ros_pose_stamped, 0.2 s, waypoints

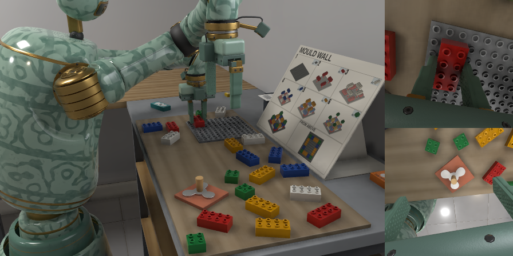R 402 -414 238, 0 0 -100, 0 -100 0, 110. L 508 17 39, 1 0 -100, 99 -13 0, 30. Base. Camera 63 -1149 459, 32 88 -34, 93 -35 -3
right_pose: {position: {x: 0.4015, y: -0.4144, z: 0.2382}, orientation: {x: -1.000, y: 0.000, z: 0.000, w: 0.000}}
right_gripper: {position: 0.1100}
left_pose: {position: {x: 0.5081, y: 0.0165, z: 0.0393}, orientation: {x: 0.753, y: 0.658, z: 0.003, w: 0.001}}
left_gripper: {position: 0.0305}
base: {forward: 0.0000, left: 0.0000, turn_left: 0.000}

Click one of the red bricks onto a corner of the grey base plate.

right_pose: {position: {x: 0.4015, y: -0.4146, z: 0.2382}, orientation: {x: -1.000, y: 0.000, z: 0.000, w: 0.000}}
left_pose: {position: {x: 0.5084, y: 0.0161, z: 0.0342}, orientation: {x: 0.754, y: 0.657, z: 0.002, w: 0.000}}
left_gripper: {position: 0.0000}
base: {forward: -0.0002, left: 0.0000, turn_left: 0.000}
